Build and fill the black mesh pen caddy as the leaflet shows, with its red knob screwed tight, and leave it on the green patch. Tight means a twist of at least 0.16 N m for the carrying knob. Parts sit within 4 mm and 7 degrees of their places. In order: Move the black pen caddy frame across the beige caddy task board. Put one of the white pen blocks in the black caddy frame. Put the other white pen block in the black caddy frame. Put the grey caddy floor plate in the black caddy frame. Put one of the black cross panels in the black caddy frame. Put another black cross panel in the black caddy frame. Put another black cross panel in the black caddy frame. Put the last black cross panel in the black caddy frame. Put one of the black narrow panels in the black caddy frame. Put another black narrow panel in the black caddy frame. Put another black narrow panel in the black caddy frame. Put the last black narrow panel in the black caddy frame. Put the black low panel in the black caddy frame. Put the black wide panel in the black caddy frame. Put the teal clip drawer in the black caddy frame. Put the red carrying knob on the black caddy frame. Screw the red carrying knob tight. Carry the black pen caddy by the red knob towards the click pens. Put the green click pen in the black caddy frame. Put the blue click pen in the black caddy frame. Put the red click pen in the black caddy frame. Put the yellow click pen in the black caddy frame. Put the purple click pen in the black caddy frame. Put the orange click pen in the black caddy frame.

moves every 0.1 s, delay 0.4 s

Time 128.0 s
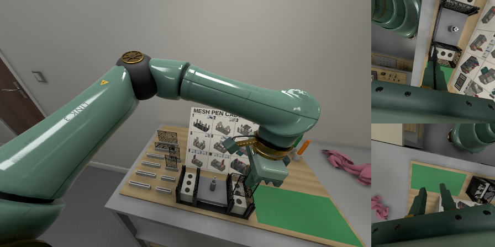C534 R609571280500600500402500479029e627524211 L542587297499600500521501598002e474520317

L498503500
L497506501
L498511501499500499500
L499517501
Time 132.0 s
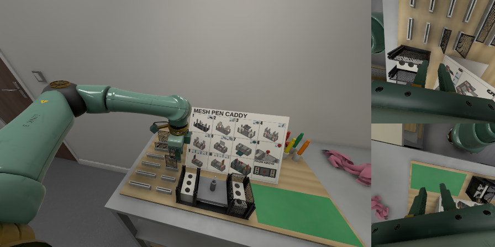C534 R609571280500600500402500479029e627524211 L487603340501600499520501598023e416536324

hold
hold
hold
hold
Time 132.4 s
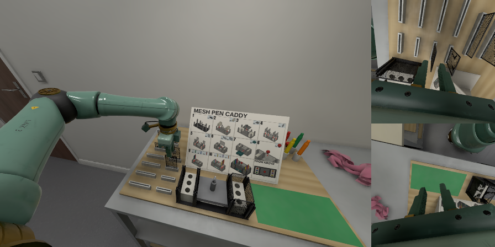C534 R609571280500600500402500479029e627524211 L481607344500600500520500598023e412539323

hold
L500499500
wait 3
L500512500499500500500
L500523500499501499500
L500525500
L500518500
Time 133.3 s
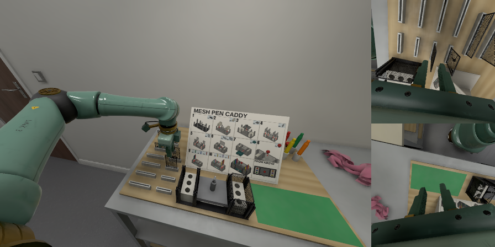C534 R609571280500600500402500479029e627524211 L481607344500600500520500598023e412539323

L500510499
hold
hold
hold
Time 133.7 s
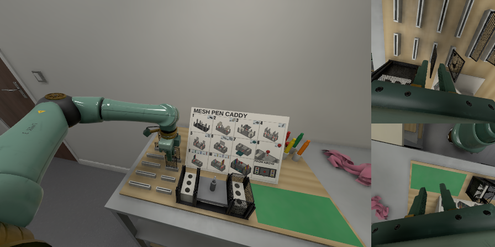C534 R609571280500600500402500479029e627524211 L481614345501600499521501598023e413543324

L500499500500500500477
hold
hold
hold
hold
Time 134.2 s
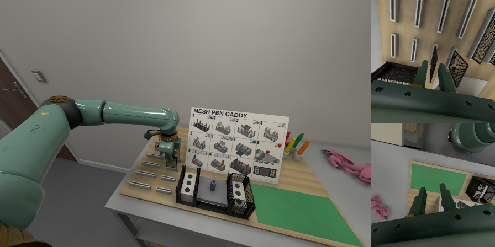C534 R609571280500600500402500479029e627524211 L481617344501600499521501598023e413544324

hold
L499485499
L500470499
L504458497
L510453493
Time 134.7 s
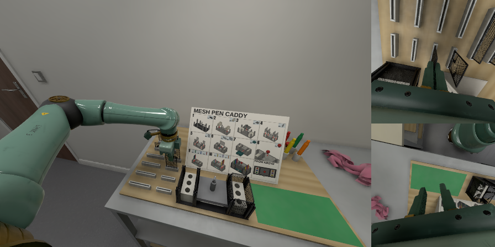C534 R609571280500600500402500479029e627524211 L481616345501600499521501598002e413544324

L521454486
L531460480500500501500e526470504
L539471474e535473504
L541482472
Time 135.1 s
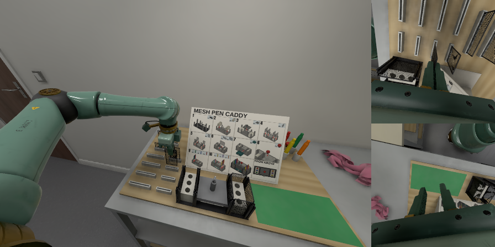C534 R609571280500600500402500479029e627524211 L482603344501600499521500598002e413539323

L533497477500500500500
L522507485
L510509492
hold
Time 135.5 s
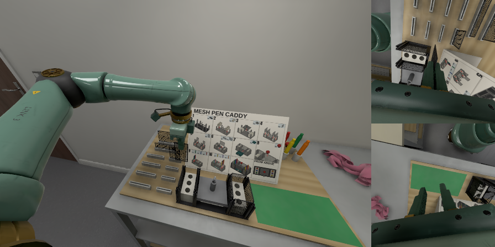C534 R609572280500600500402500479029e627524211 L496589335500600500521500598002e422528325

hold
hold
hold
L500502501
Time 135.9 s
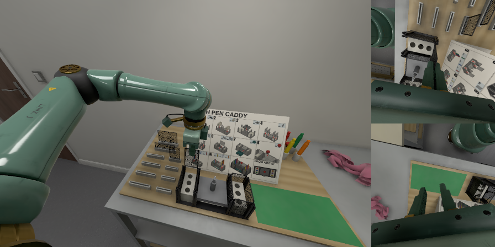C534 R609571280500600500402500479029e627524211 L504591329500600500521500598002e432526326

L500505502500500499500
L500510502
L500516501
L500527500
L500537499
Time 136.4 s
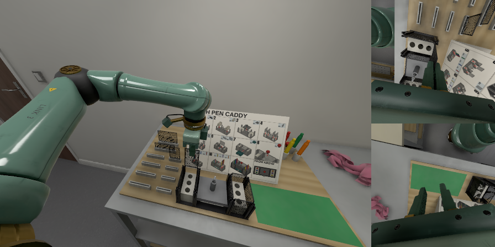C534 R609571280500600500402500479029e627524211 L504591330500600500521500598002e432526326

L500541499
L500539499
L500528499
L500517499
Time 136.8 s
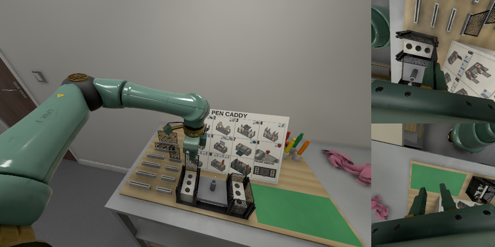C534 R609571280500600500402500479029e627524211 L504600330501600499521501598002e432531327

L500508499
hold
hold
L500504499500500500511
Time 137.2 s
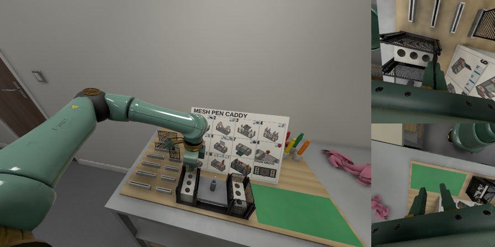C534 R609571280500600500402500479029e627524211 L504615330501600499521500598002e433541328

hold
hold
hold
hold
hold
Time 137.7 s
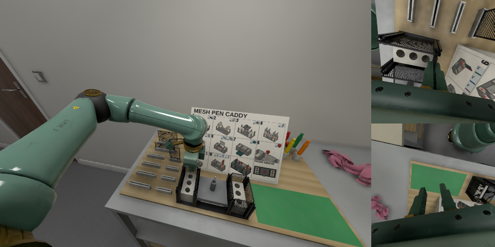C534 R609572280500600500402500479029e627524211 L504616330501600500521500598013e434542329

hold
L500483500
L498468502
L493463509
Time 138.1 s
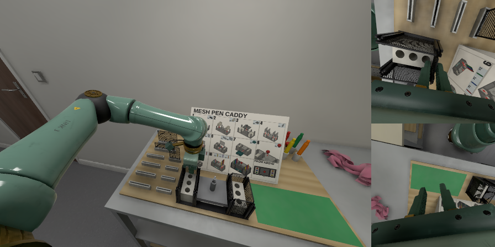C534 R609571280500600500402500479029e627524211 L504616330501600500521500598013e433542329

L486470519
L477484532
L470497541499500501510
L467503544
